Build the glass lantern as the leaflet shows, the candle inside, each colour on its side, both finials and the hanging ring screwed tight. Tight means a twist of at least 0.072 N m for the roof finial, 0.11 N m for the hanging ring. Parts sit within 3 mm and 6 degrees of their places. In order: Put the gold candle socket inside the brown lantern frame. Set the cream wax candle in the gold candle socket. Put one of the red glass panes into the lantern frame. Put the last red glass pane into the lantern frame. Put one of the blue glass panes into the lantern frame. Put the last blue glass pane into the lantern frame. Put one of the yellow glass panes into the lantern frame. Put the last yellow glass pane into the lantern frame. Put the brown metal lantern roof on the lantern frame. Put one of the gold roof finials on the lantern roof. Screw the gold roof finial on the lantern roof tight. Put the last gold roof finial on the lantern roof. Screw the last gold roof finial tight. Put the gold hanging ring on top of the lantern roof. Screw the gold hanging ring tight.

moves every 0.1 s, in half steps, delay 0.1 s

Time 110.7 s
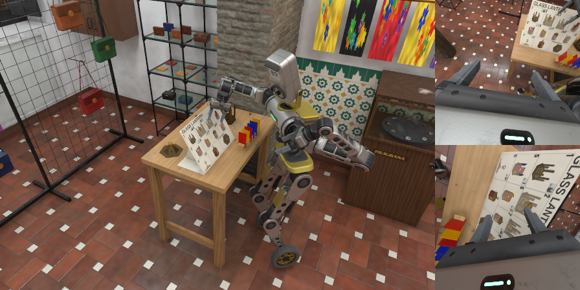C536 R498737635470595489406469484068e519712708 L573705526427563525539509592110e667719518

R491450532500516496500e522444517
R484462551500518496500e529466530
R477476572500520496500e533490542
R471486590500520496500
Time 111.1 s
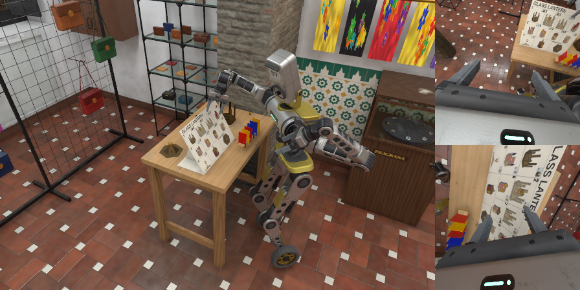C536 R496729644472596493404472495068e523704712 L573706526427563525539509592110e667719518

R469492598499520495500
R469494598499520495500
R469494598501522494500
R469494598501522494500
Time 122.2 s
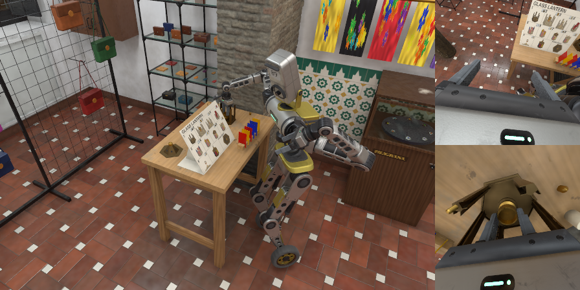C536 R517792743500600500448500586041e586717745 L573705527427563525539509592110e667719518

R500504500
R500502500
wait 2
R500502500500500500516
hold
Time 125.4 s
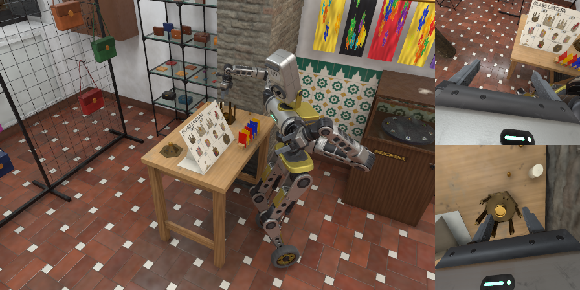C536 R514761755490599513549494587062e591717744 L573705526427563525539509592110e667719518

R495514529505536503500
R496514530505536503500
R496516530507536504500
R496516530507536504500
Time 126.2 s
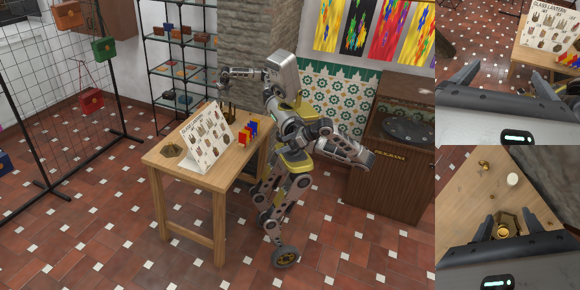C536 R512768768496596526588491546062e585716745 L573705527427563525539509592110e667719518

R497514529505536503500
R496514530505536503500
R497514529507536504500
R497514529507536504500
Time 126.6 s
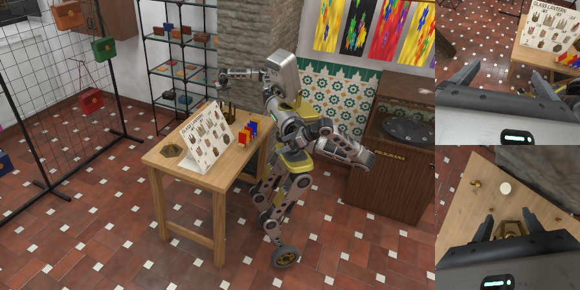C536 R511771774501595530597492523062e582716745 L573705527427563525539509592110e667719518

R497514529508536502500
R497516529506536501500
R497516529505536503500
R497514529507536504500
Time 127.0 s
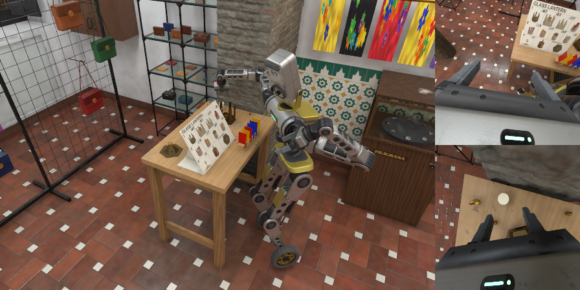C536 R511774780508594534600494495062e576717744 L573705527427563525539509592110e667719518

R498514527507536504500
R498514527507536504500
R498514524505532503500
R497516521505528503500
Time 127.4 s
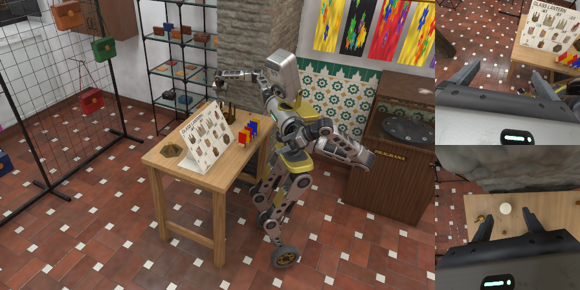C536 R510777786514593535594498467062e570718744 L573705527427563525539509592110e667719518

R499520513503520502500
R500520507502510501500
R498518503
R499514502
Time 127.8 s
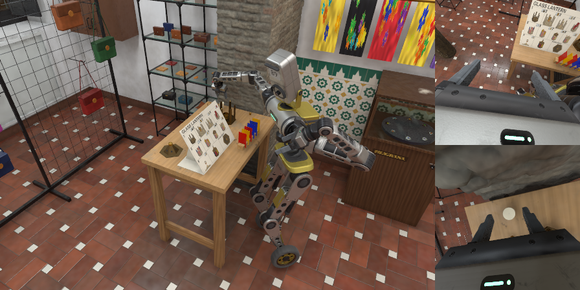C536 R510781790519592535588500453062e565720743 L573705527427563525539509592110e667719518

R500508500
hold
hold
hold
hold
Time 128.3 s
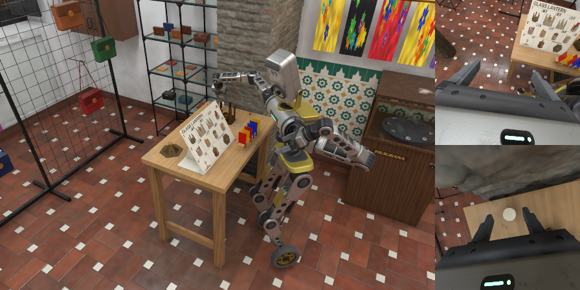C536 R510783790518592535588500453062e565720742 L573705527427563525539509592110e667719518

R500500500
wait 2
R500508500
R501518498
R501532498
R500542500
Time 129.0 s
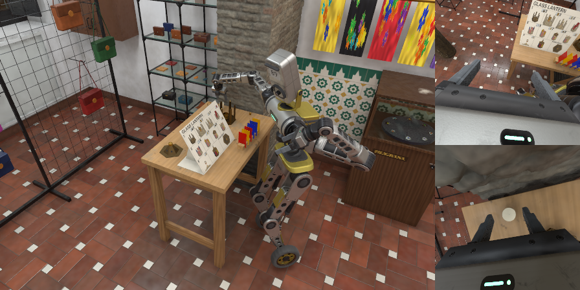C536 R510787790518592535588500453062e564720742 L573705527427563525539509592110e667719518

R500544500
R500538500
R500526500
R501516498
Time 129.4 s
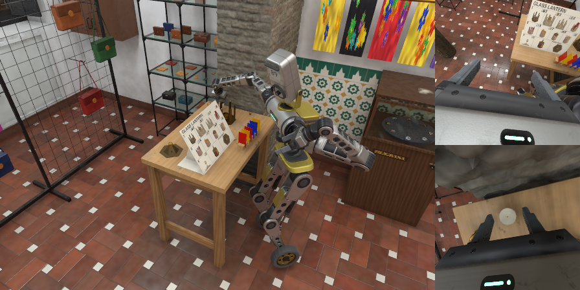C536 R510795790519592535588500453062e562722742 L573705527427563525539509592110e667719518

R499508497
R498502499
hold
R500500500500500500460
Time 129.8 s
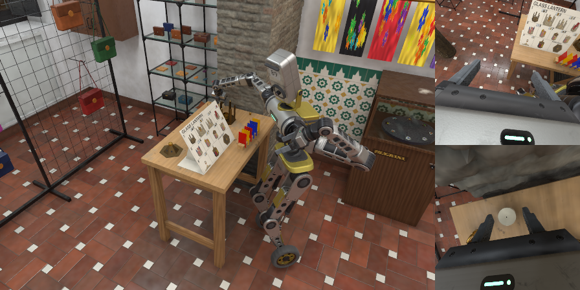C536 R510797790519592535588500453062e561722741 L573705527427563525539509592110e667719518

R500500500500500500460
R500500500500500500460
R500500500500500500490
R500500500500500500490
R500500500500500500490
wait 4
R500494500
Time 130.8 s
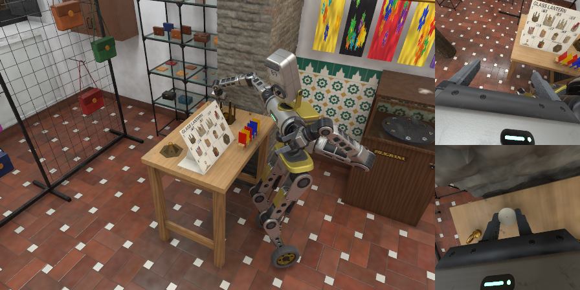C536 R510797790518592535588500453033e561722741 L573705527427563525539509592110e667719518

R500486500
R500474500
R500460500500496500500
R500440500500492500500
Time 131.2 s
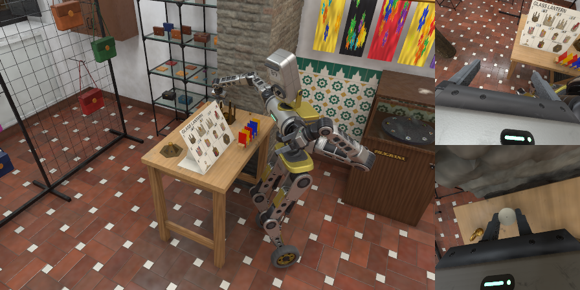C536 R510791789518592535589500454033e563721742 L573705527427563525539509592110e667719518

R500422500500488500500
R500414493500482500500e532492509
R501416482500480500500e534494508
R506428462500480500500e537494508
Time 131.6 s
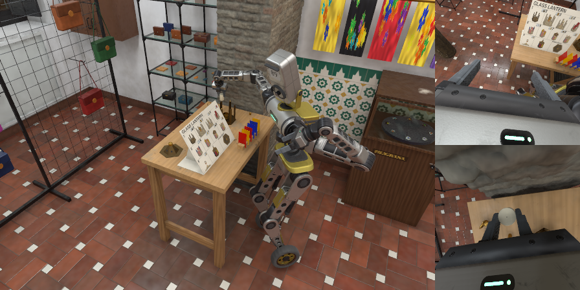C536 R510773788513592537594501465033e571718744 L573705527427563525539509592110e667719517

R510444443500480500500e543496506
R513460422501480498500
R515472407499480497500
R515476402498480499500
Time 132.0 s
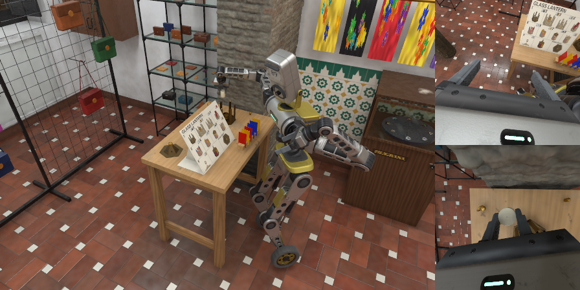C536 R512764774508592539598501478033e578718745 L573705527427563525539509592110e667719518

R514478400498482499500
R514480404498482499500
R514484411498482499500e509508501
R511494430498484499500e504510500
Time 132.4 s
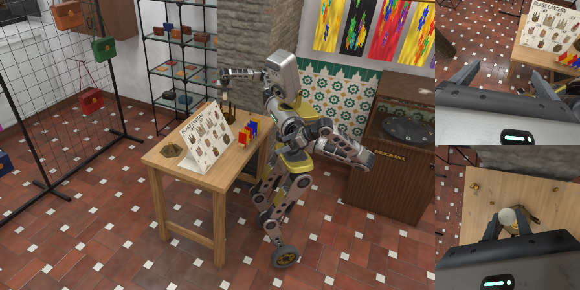C536 R516758751501592540600501495033e585717745 L573705526427563525539509592110e667719518

R506504450498488499500e504500500
R503518471498492499500
R501528487498494499500
R500538496498496499500
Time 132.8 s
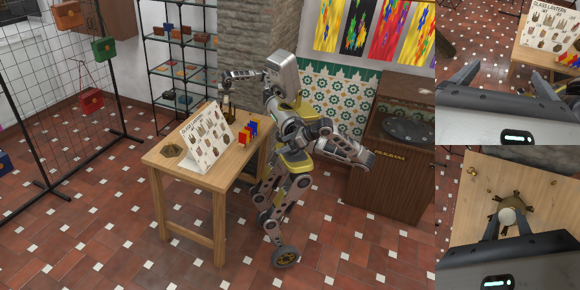C536 R517761744499592540600500502033e586717745 L573705526427563525539509592110e667719518

R500546500
R500554500500498500500
R500558500
R500552500
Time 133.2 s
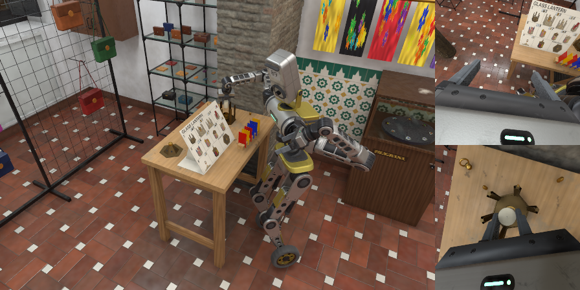C536 R517773744499592539600500504033e586716745 L573705527427563525539509592110e667719518

R500542500
R501528498
R500518500
hold
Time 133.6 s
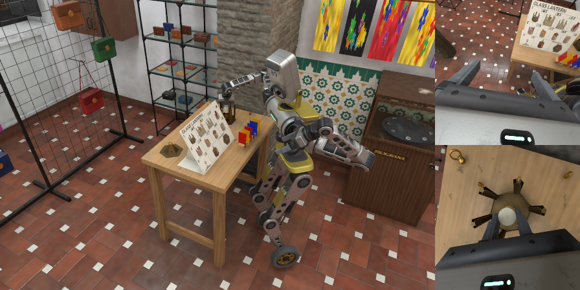C536 R517779744499592539600500504033e585716745 L573705527427563525539509592110e667719518

hold
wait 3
R500502500
R498504499
R499506497
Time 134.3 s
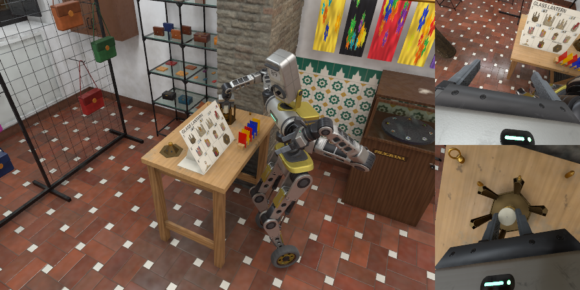C536 R517780744499592539600500504033e585716745 L573705527427563525539509592110e667719518

R499508497
R500510500
R500510500
R500510500
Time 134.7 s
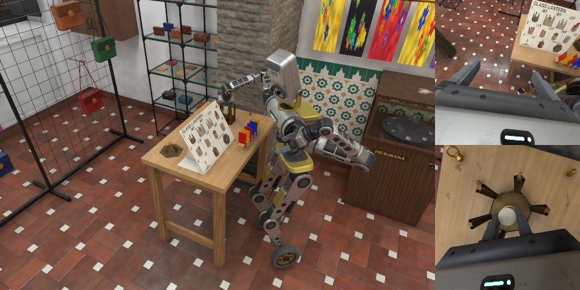C536 R517782744499592539600500504033e584716745 L573705527427563525539509592110e667719518

R500510500
R500508500e503510502
R500508500e500506500
R500508500
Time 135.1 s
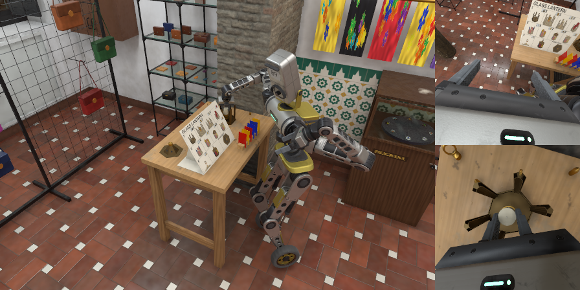C536 R517784744498592539600500504033e584717745 L573705527427563525539509592110e667719518

R501508498
R500506500
hold
R500500500
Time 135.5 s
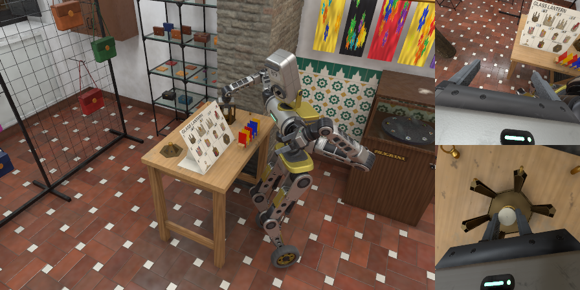C536 R517786744499592539600500504033e583717745 L573705527427563525539509592110e667719518

hold
hold
R500500500500500500517
hold
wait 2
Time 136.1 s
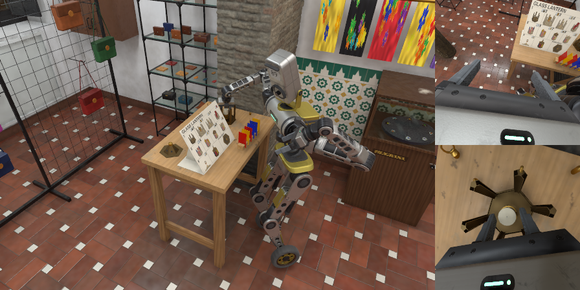C536 R517786744499592539600500504050e583717745 L573705527427563525539509592110e667719518

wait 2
R500482500
R500462500
R500436500
R500420500500498500474
